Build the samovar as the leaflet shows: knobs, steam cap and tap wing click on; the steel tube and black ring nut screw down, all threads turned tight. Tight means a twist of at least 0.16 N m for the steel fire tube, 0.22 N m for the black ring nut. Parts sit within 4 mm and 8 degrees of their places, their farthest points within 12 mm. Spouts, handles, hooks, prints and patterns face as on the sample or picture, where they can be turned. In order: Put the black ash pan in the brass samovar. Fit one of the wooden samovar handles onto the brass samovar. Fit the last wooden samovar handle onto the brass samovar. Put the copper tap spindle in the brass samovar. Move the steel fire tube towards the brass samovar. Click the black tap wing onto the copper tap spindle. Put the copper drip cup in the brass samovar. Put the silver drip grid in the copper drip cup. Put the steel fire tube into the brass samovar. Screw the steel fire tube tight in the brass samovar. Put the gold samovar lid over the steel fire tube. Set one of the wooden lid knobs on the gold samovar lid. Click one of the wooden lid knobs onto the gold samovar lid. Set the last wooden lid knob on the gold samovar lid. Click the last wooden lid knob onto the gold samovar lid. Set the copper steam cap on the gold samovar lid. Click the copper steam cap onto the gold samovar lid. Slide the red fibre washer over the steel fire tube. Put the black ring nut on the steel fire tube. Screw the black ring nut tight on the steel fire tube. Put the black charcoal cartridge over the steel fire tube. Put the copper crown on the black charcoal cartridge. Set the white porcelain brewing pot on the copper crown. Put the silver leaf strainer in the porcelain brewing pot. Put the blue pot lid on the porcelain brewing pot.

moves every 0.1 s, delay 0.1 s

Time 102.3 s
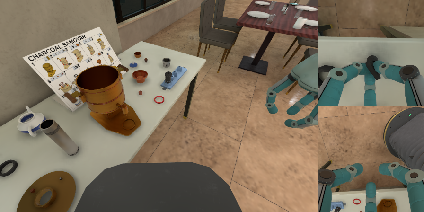C547 R576566304500600500408500460030t500477647i520511647m479512647e635528272 L331633301500600500400500501002t500512646i505495645m495495645e355555237

L537471514500495500500
L548472518500495500500
L553474520500495500500m529522470
L556477521500494500500
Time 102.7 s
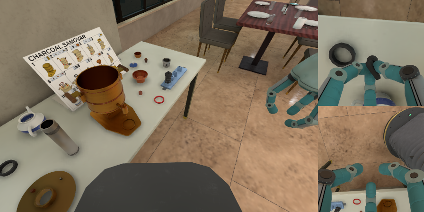C547 R576566304500600500408500460030t500477647i520511647m479512647e635528272 L343624306500600501400500495002t500512646i505495645m495495645e355554237

L556480521500494500500
L552483519500495499500
L545485516500496499500
L532489511500497499500
